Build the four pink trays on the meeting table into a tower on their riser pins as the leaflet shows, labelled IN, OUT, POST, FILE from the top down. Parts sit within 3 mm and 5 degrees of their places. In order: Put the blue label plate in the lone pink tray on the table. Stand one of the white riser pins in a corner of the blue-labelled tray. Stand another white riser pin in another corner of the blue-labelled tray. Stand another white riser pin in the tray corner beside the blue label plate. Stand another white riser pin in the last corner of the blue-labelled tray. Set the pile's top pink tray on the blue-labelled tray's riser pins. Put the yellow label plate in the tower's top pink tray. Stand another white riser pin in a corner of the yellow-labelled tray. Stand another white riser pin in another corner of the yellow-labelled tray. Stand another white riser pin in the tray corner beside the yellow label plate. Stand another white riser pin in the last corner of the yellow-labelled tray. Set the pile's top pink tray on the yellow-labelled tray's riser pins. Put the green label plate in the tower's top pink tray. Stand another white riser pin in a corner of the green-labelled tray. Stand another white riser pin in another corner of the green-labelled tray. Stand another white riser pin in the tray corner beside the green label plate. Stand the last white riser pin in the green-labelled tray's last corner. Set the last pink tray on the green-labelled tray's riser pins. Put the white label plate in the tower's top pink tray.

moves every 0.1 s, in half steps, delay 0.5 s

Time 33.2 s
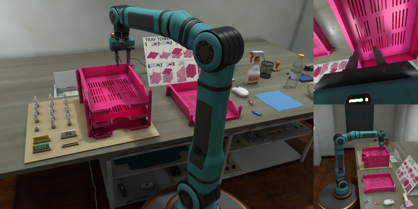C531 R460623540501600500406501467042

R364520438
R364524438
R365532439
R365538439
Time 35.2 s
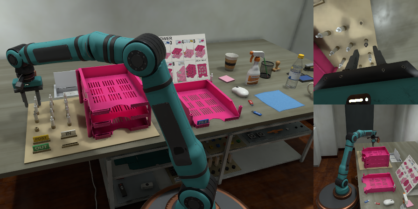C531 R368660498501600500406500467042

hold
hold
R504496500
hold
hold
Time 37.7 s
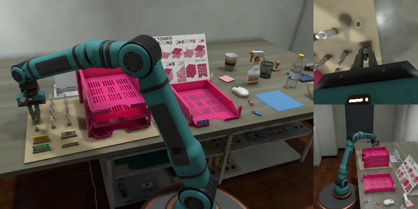C531 R368675498500600500406500467014

R504454500
R516418501
R532394502
R556382505
R577380507
R593386510
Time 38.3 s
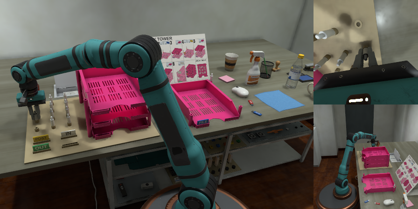C531 R368674498500600500406500467014

R603392510
R614398512
R618404512
R623410513
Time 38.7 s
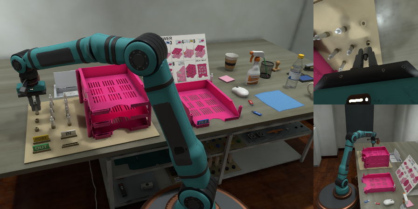C531 R373658499500600500406500467014

R627416513
R630422512
R633426512
R636434514
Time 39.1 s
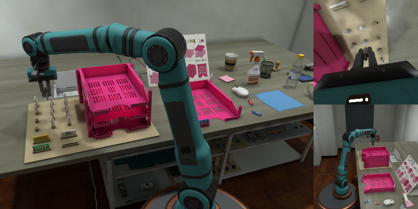C531 R392640501500600500406500467014

R639440513
R643450514
R645460515
R648470514
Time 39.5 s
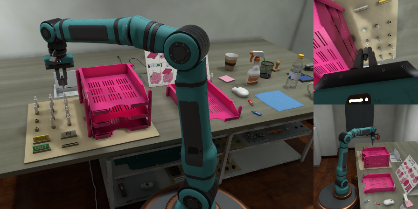C531 R409629503500600500406500467014

R649480515
R649490515
R651500517
R649508515
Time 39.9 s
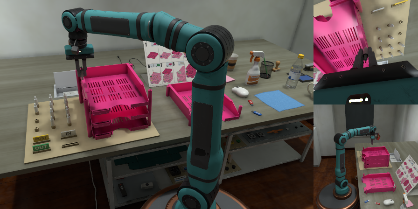C531 R431620506500600500406500467014

R649514515
R649518515
R649520515
R649522515
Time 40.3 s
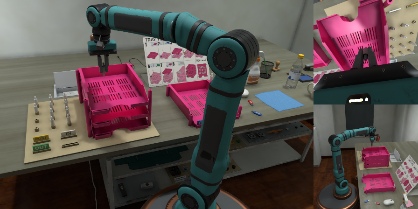C531 R455617509499600499406499467014

R648524514
R648526514
R647526516
R647528516
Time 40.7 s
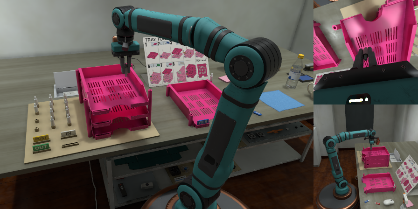C531 R478619511499600499406499467014

R648528514
R648530514
R648530514
R647530516
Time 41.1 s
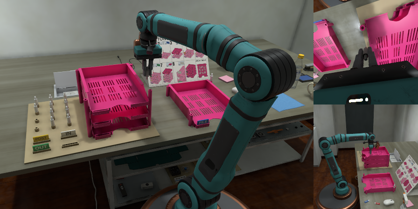C531 R501623514499600499406499467014

R647532516
R648532517
R649534515
R649534515
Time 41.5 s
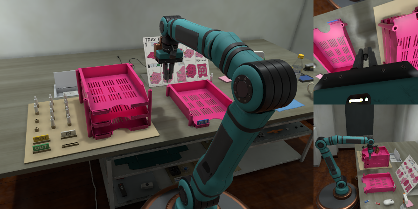C531 R525628517499600499406499467014

R648532514
R648532514
R648534514
R649536515
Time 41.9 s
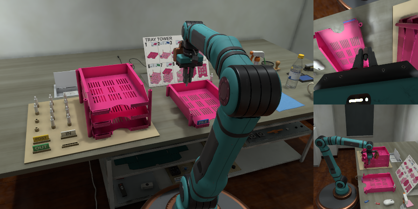C531 R550634520499600500406499467014

R648538517
R647540516
R645544515
R639552513
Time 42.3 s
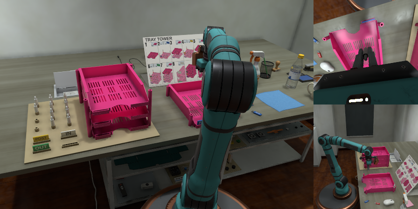C531 R571638522499600500406499467014

R627558513
R594560509501500498500
R561554506
R531538503
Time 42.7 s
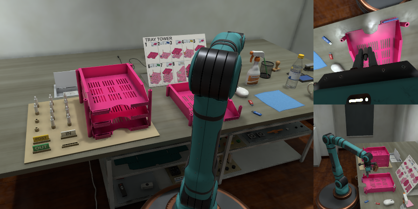C531 R594644525499600500406499467014

R513520501
hold
hold
hold
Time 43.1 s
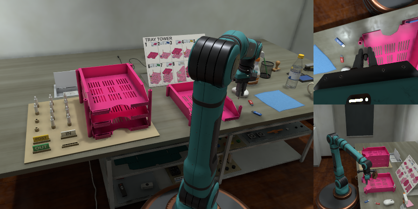C531 R612654527499600500406499467014

hold
hold
R498498496
R495498497
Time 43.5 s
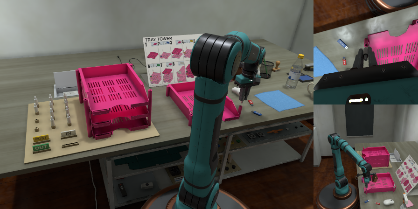C531 R615657528500600500406500467014

hold
hold
R499498497
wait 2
R499508497
R499520497
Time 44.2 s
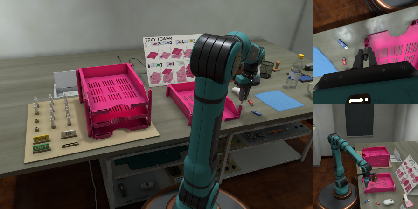C531 R614657528500600500406500467014

R499530497
R499532497
R499532497
R499528497
R499520497
hold
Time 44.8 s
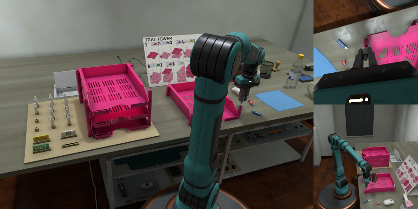C531 R614660527500600500406500467014

hold
hold
R499500497500500500528
hold
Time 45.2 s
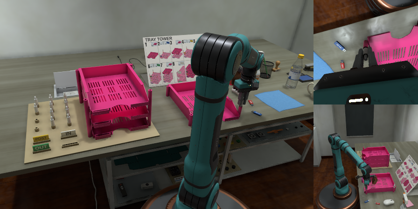C531 R614665527500600500406500467014

hold
hold
R500486500
R500466500
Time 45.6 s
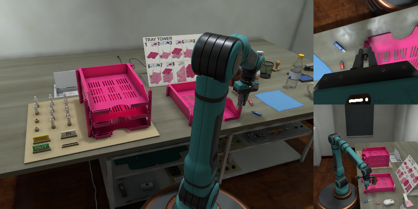C531 R614665527500600500406500467028

R491436499
R473408497
R444398495
R412404493
R384424492
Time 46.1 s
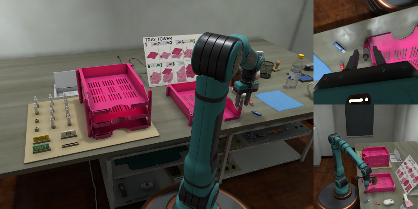C531 R615665527500600500406500467042

R367440493
R358452492
R354460489
R352466490
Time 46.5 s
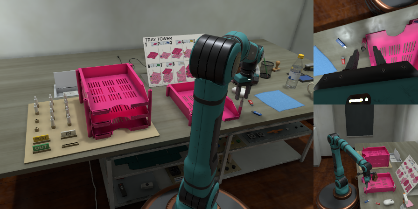C531 R610652527500600500406500467042

R352470490
R351472492
R352474493
R352474493
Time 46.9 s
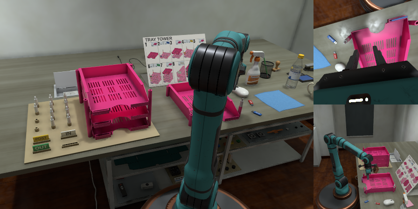C531 R586641526501600500406501467042

R351474492
R351474492
R351474492
R351474492
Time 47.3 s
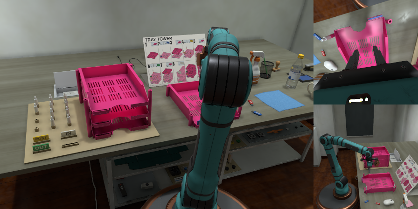C531 R566637525501600500406501467042

R351474492
R351474492
R351476492
R351476492
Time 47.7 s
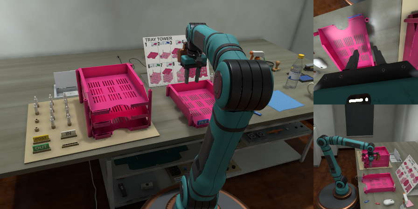C531 R542633524501600500406501467042

R351478492
R350480493
R348482492
R348482492
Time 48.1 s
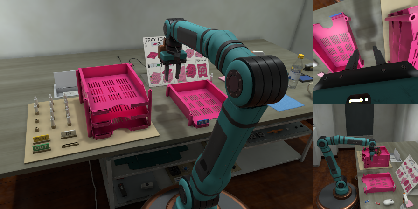C531 R515629523501600500406501467042

R349482491
R349484491
R349486491
R348490492
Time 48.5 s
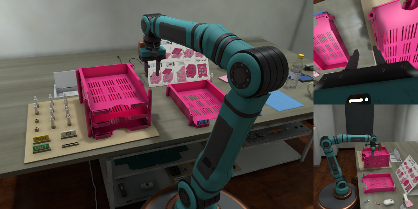C531 R495626522501600501406501467042

R348492492
R348496492
R350502493
R350508493
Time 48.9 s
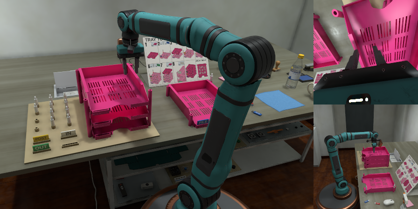C531 R471623520501600501406501467042

R350514493
R351520492
R352526493
R355532492
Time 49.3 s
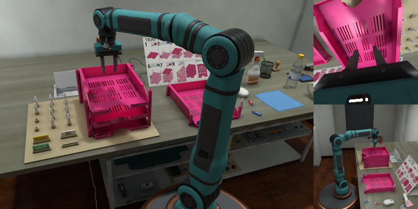C531 R447622519501600501406501467042

R357538493
R357544493
R358548494
R361554494
